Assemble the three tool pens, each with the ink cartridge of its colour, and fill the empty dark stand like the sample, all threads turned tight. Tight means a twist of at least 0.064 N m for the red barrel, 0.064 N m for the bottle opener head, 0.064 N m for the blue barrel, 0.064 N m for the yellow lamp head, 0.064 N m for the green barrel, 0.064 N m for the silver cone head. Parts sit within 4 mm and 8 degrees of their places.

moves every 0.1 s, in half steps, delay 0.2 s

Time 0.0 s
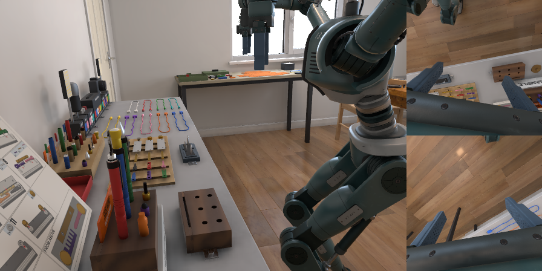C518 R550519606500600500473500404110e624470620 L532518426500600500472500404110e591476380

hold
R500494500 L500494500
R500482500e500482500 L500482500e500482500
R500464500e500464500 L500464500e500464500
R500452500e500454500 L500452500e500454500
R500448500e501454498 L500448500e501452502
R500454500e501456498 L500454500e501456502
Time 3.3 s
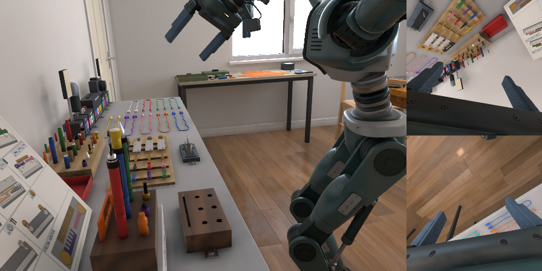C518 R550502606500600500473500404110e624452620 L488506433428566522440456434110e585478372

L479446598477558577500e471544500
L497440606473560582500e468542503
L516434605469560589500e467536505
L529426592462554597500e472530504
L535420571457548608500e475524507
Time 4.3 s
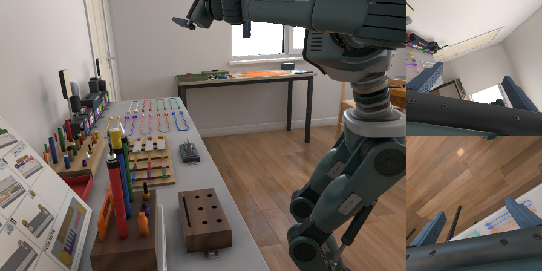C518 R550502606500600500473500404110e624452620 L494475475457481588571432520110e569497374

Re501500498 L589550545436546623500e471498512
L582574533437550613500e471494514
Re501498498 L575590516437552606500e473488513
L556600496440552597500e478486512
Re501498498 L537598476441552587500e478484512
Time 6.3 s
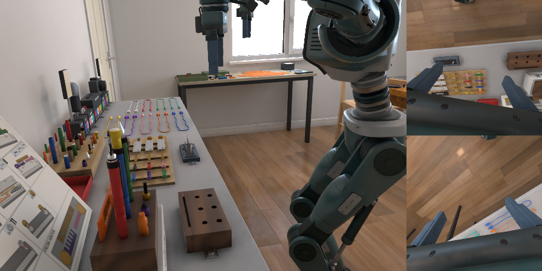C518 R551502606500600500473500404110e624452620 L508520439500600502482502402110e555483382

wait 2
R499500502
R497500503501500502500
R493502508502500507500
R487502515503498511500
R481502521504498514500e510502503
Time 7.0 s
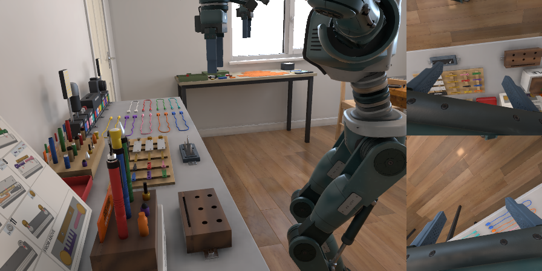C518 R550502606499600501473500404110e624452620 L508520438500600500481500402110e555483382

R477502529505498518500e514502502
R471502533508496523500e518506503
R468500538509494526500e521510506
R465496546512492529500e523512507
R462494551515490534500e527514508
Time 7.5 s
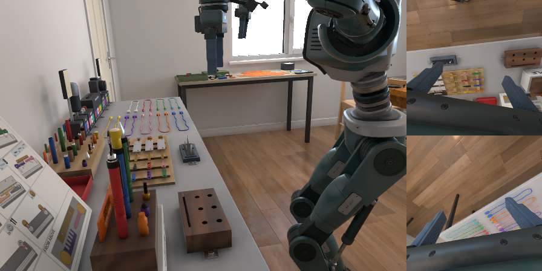C518 R545502613484599505475501403110e628454622 L508520438500600500481500402110e555483382

R459490552516488536500e529516509
R459484554520488537500e529518509
R458480556524486539500e529522509
R456474556525482541500e531526509
R457468552529478542500e531528509
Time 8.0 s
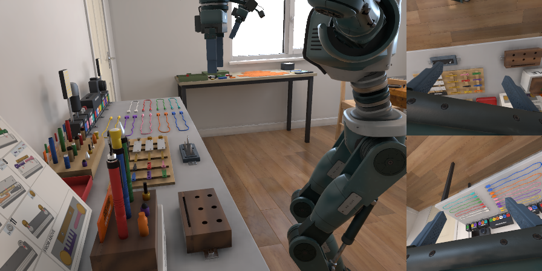C518 R535500626454588515483508402110e635458624 L508520438500600500481500402110e555483382

R461464547533476543500e530532511
R464458537537474544500e530534511
R467454528541472546500e528538511
R472452517545470545500e526542512
R475448505551468547500e524544511
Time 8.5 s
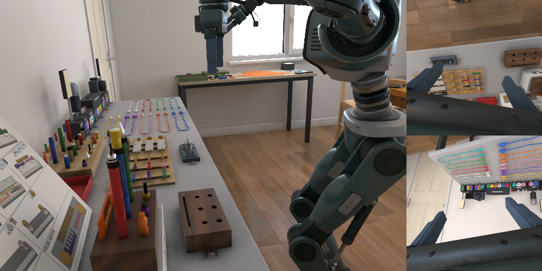C518 R524491640421557523496532405110e642465626 L508520438500600501481501402110e555483382

R481446492557466546500e519548512
R491448481568464545500
R498450470578464546500
R505458462588466547500
R507472456596472543500
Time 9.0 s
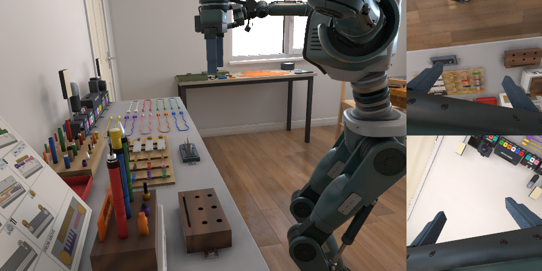C518 R518478640401510511500574433110e648477629 L508520438500600500481501402110e555483382

R508488452601478541500
R505504447603480539500e482550511
R503522442604482537500e474546511
R500540437604482536500e470544508
R498552430604480536500e464536508 Le502500501
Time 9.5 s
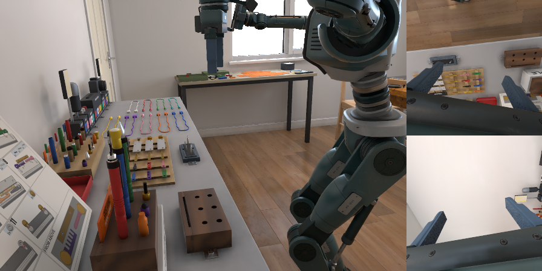C518 R520473627407476473469593521110e645494633 L508520438500600500481501402110e555483382

R497566426604476536500e460532509
R498578424604470536500e456524508
R498592430601466532500e452516506
R501594440597462531500e451510504
R504600451596458529500e453504503
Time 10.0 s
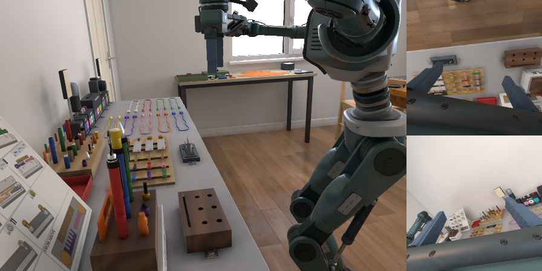C518 R519488610422490439439534572110e636501634 L508520438500600500481500402110e555483382

R507604464593456526500e451494502
R508600481587454522500e452492500
R509594497584452519500e454488499
R513586512579450515500e457486497
R515576527574452510500e459478498
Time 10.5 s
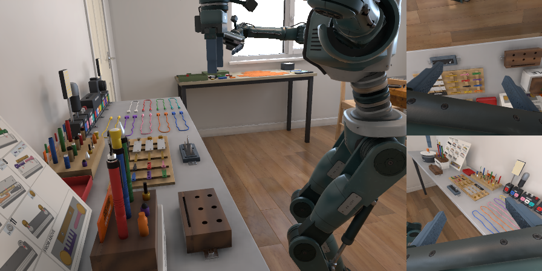C518 R520514598447536423416461539110e623502635 L508520438500600500481500402110e555483382

R515566540570454504500e463478497
R515550548565456501500e464476493
R514538557559458499500e469474493
R515526561556462496500e473474494
R515516561550466492500e479478494
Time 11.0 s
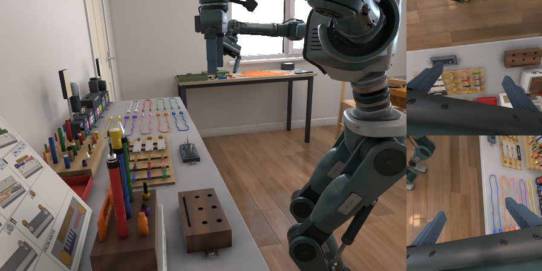C518 R524533605474580446419451468110e613497634 L508520438500600500481500402110e555483382

R514506558544470492500e481478494
R512500556538474491500e485474493
R510494549533480489500
R508490542528484492500
R508492536523486492500
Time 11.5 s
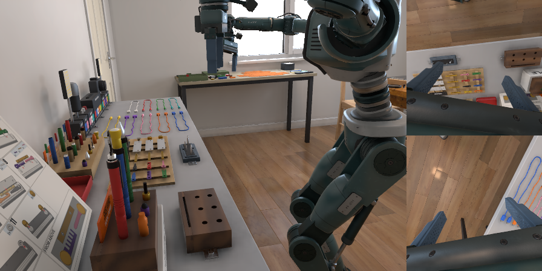C518 R528537621492598480433480428110e607490632 L508520438500600500481500402110e555483382

R506492527516490494500
R505494518512494495500
R503496509
R501498502502498499500
hold
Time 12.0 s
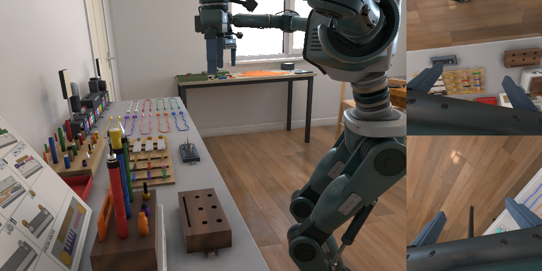C518 R530535630499600499441499419110e605487631 L508520438500600500481500402110e555483382

hold
R500500500500500500460 L500500500500500500460
R500500500500500500460 L500500500500500500460
R500500500500500500460 L500500500500500500460
R500500500500500500460 L500500500500500500460
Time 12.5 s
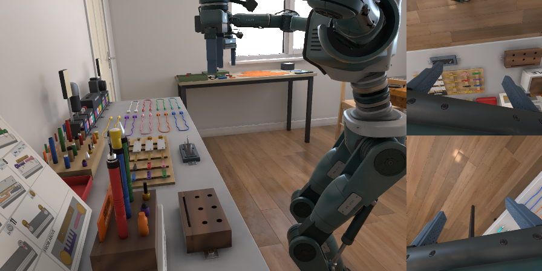C518 R530535630500600500442500419102e605487631 L508520438500600500481500402105e555483382

R500500500500500500460 L500500500500500500460
R500500500500500500460 L500500500500500500460
R500500500500500500460 L500500500500500500460
R500500500500500500463 L500500500500500500463
hold
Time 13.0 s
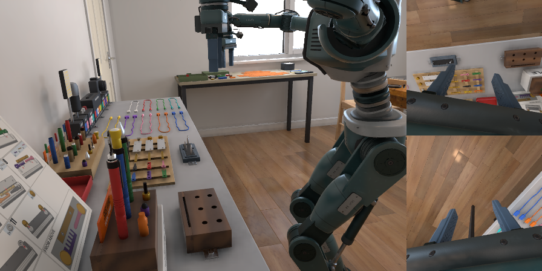C518 R530535630500600500442500419057e605487631 L508520438500600500481500402060e555483382

hold
hold
hold
hold
hold
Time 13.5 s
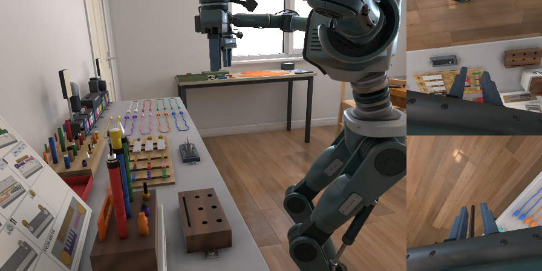C518 R530535630500600500442500419024e605487631 L508520438500600500481500402028e555483382

hold
B503503505
B509507512
B515513520
B520518528
B525523535
B530526542
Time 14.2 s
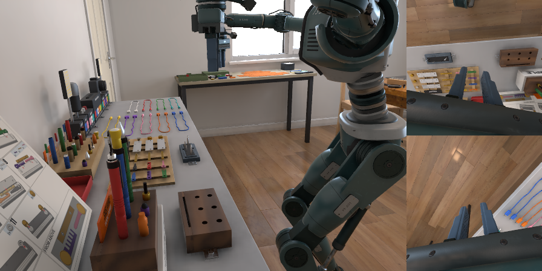C518 R519535624500600500445500416024e596487628 L505520431500600500485500401028e555483378

B534530547
R498502499 B537533552
B539536556
B541538559
B543540561
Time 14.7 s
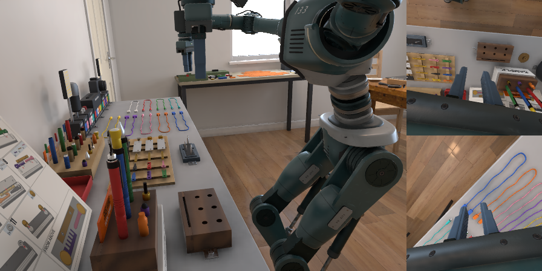C518 R474535588500600500463500407024e546487606 L498520396500600500504500400028e557483353

B544540562
B543540561
B542539560
B540537558
B538535554
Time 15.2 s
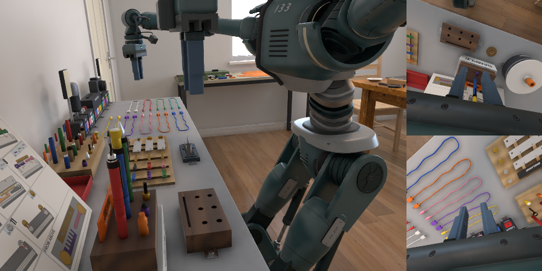C518 R434535541500600500483500402024e505487578 L496520358500600500525501403028e562483331

B535532549
B531529544
B527524538
L501498502498500499500 B523520532
B517515525
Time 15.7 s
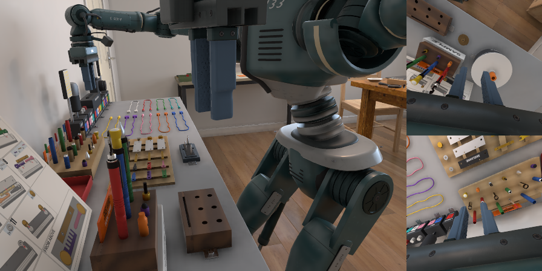C518 R405535488500600500503500400024e464487534 L503520322500600501544501410028e575483306

B511510516
B506505508
hold
R499500502
hold
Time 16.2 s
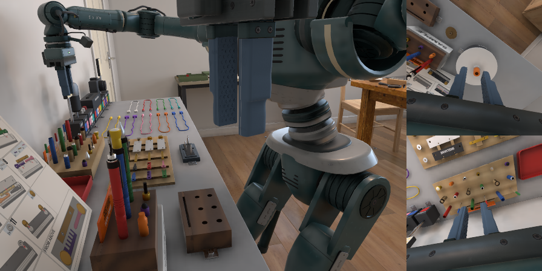C518 R399535473500600500508500400024e456487522 L507520312500600500549500413028e579483300

hold
hold
R492510498499520504500
R484522497497544510500
R476536495493570515500
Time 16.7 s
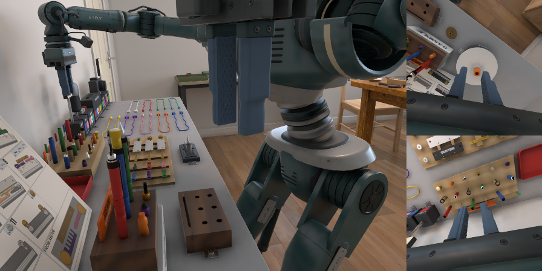C518 R399535474500600500507500400024e456487522 L507520313500600500548500413028e579483300

R473544494490586518500
R469546493486594519500
R467550492482596518500
R462556493480596519500e499518502
R461564492478592518500e497516497
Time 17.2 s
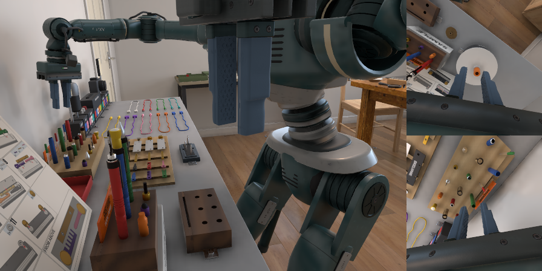C518 R392545472484599497440488421024e457491524 L507520313500600500548500413028e578483300

R463574491477576514500
R467580492481558509500
R472568496488532505500
R482548497496514501500
R492524498
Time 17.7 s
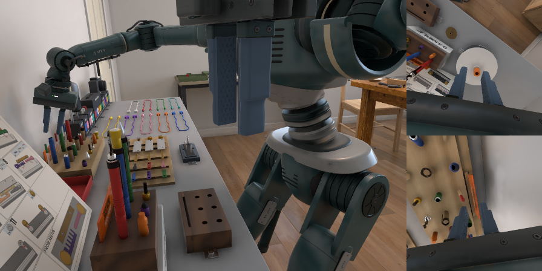C518 R382564470470595495407470480024e455497522 L507520313500600500549500413028e579483300

hold
R499500502
hold
hold
hold
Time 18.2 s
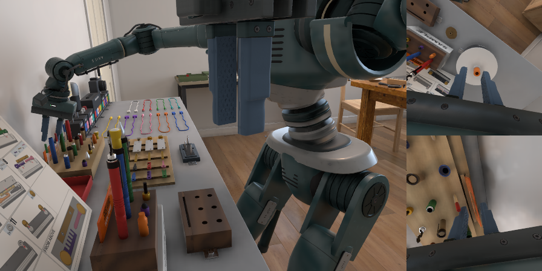C518 R381569470470595495406469484024e454499519 L507520313500600500549500413028e579483300

R496508501
R492518500499498502500
R490526499
R490526499
R492524498
R496520499
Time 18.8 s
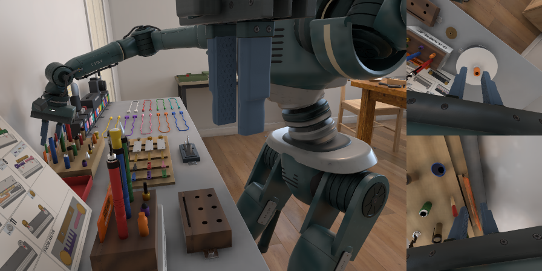C518 R379574470469595494407469483024e453501518 L507520313500600500548500413028e578483300

R502512501
R508504500
R512502502501500498500
R512500502
R513500504502500494500
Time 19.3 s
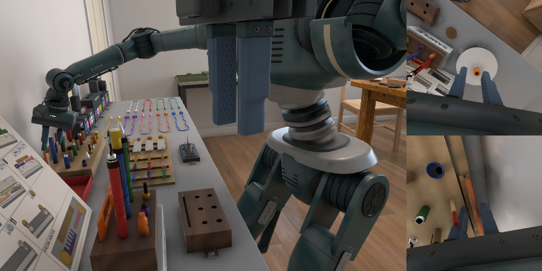C518 R379577470469595494407469483024e453502517 L507520313500600500548500413028e578483300

R515500505502500492500
R518500503502500488500
R520500502502500486497
R520500502503500484500
R520502504503500484500
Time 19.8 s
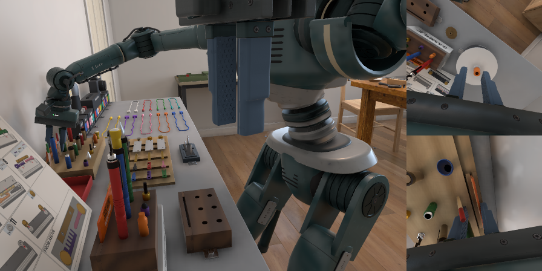C518 R383576471476597495405476482024e453502518 L506520313500600500549500413028e578483300

R515502505502500486500
R514502502504500487500
R508500500503500489500
R504500501503500490500
R491502502501500490500
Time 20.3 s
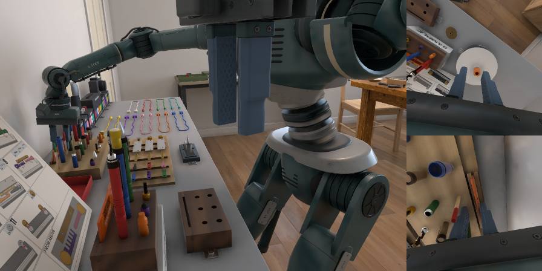C518 R387577471490599498402490482022e451502515 L507520313500600500549500413028e578483300

R484502497502500488500
R485500495502500488500
R491500495502500492500
R496500499501500496500
hold
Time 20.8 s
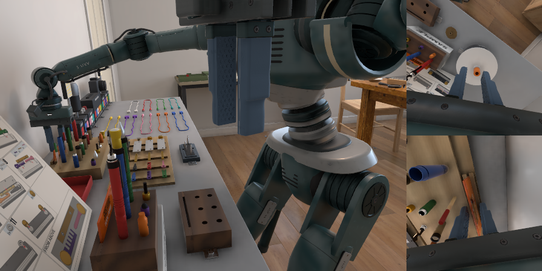C518 R385577471499600500402499482022e449503508 L506520313500600500549500413028e578483300

hold
hold
R498504499
R498506499500500500479
hold
hold
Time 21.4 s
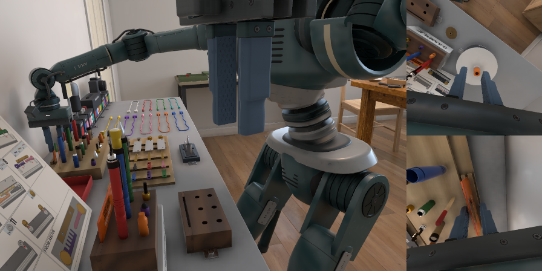C518 R385578471500600500402500482022e448504507 L507520313500600500548500413028e578483300

hold
hold
hold
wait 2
R500476500
R500446500
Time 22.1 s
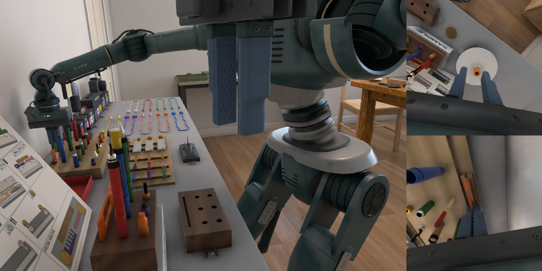C518 R384578471500600500402500482002e448504506 L507520313500600500549500413028e578483300

R506418495
R514406488e506452516 Le500500500
R531408472
R551422457
R565442442
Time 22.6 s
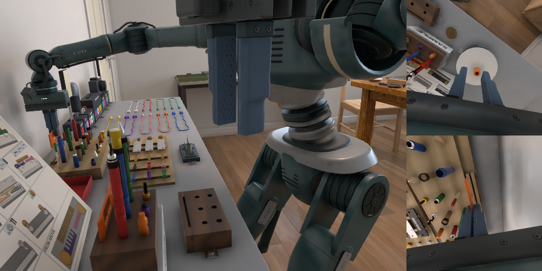C518 R386562469500600500402500482002e449497509 L507520313500600500548500413028e578483300

R573460436500502500500
R579474432
R580484430
R580492428501500498500
R580496428
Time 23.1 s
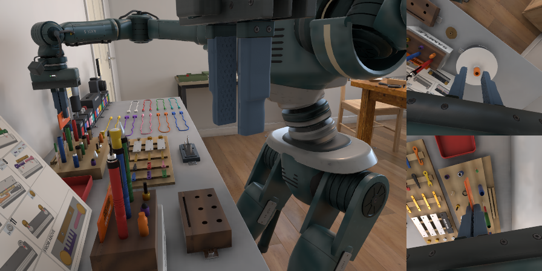C518 R405547452499600500402499483002e450490512 L507520313500600500549500413028e578483300

R582500429e490490472
R582502429500502500500e488484463
R580500430e486490456
R580500430e486492450
R580502430
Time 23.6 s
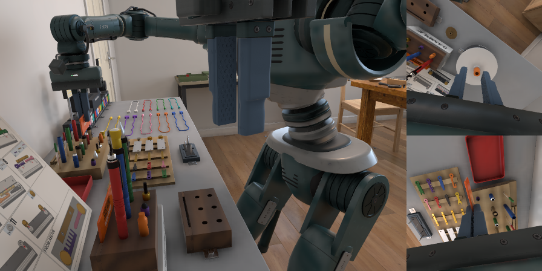C518 R425546435499600500401500483002e448487506 L507520313500600500549500413028e578483300

R580500428500500500500
R580500428
R580500428
R578502429500502500500
R580502428
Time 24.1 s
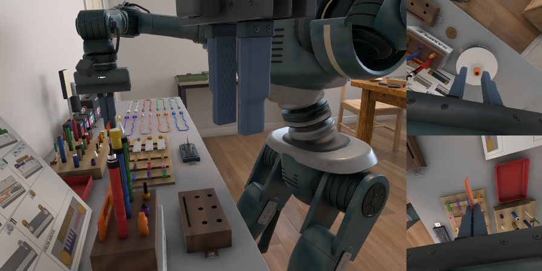C518 R449546413500600500401500483002e444485486 L507520313500600500549500413028e578483300

R580504428
R578510429e512494412
R578518429
R575524431
R570540435498502501500
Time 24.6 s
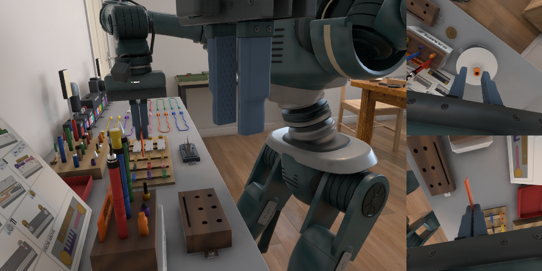C518 R469548396500600501401500484002e445484466 L507520313500600500549500413028e578483300

R560556445
R539558466
R519550485
R506530495
hold
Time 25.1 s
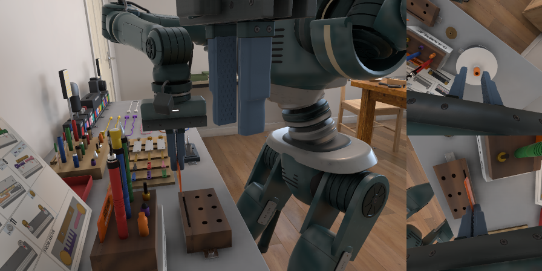C518 R486559380499600500401499485002e452490446 L507520312500600500549500413028e578483300

hold
hold
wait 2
R503518497
R508538494
R509544497
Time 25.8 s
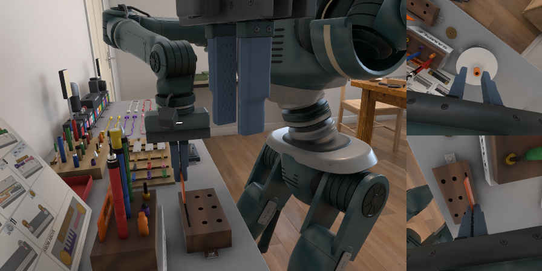C518 R486563380500600500401500485002e452492445 L507520313500600500549500413028e578483300

R507538498
R502522499
hold
R498500499
R500500500
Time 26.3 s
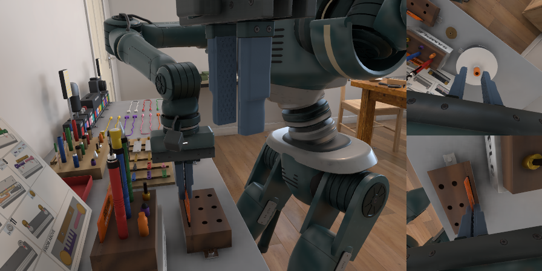C518 R488572379500600500401500485002e453497442 L507520313500600500549500413028e578483300

R500502500
R500506500
R499510502501500498500
R499508502
R500506500
R500506500
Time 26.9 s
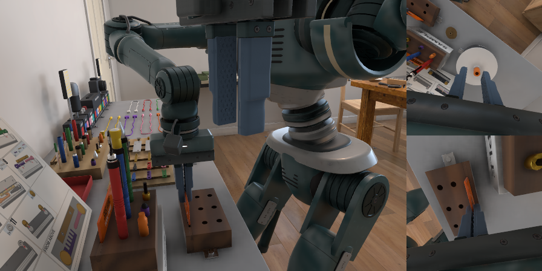C518 R488574379500600500401500485002e453498442 L507520313500600500549500413028e578483300

R502508501
hold
hold
hold
R500506500
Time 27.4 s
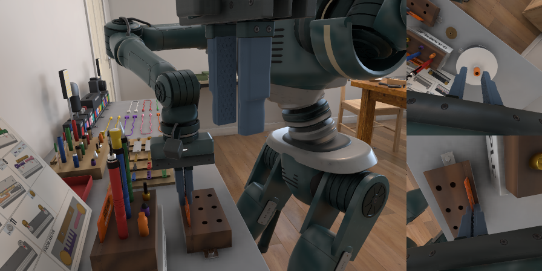C518 R488575379500600500401500485002e453499442 L507520313500600500549500413028e578483300

R500514500500500500518
hold
hold
hold
hold
hold
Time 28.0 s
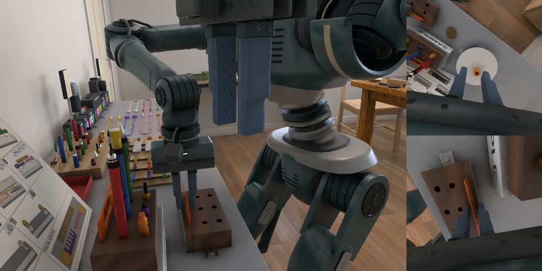C518 R488577379500600500401500485020e453500442 L507520313500600500548500413028e578483300

R500496500500500500503
R500476500
R498454499
R498444501
R496448507
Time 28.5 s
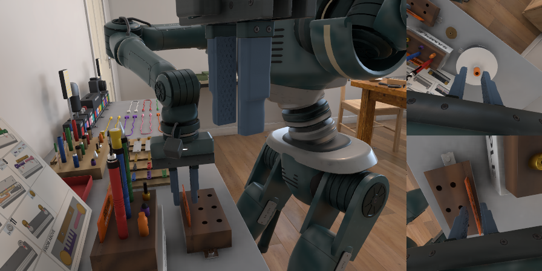C518 R488572379500600500401500485023e453497443 L507520313500600500549500413028e578483300

R479460527500498500500
R460472551
R444478569500498500500
R438480575
R444484569500498500500
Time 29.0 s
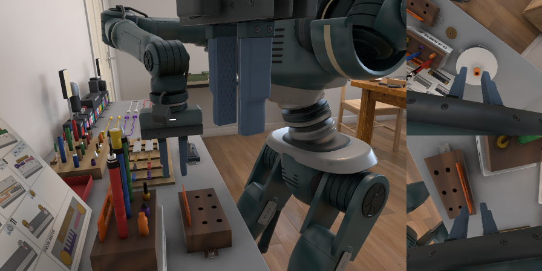C518 R482562387500600500401500484023e449492450 L507520313500600500549500413028e578483300

R454488555
R474494532502498499500
hold
hold
hold
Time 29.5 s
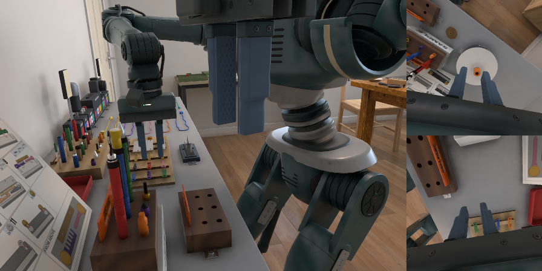C518 R470559401500600500402500482023e444489470 L507520313500600500549500413028e578483300

B499500499
B498505491
B497513478
B495520467
B495521466
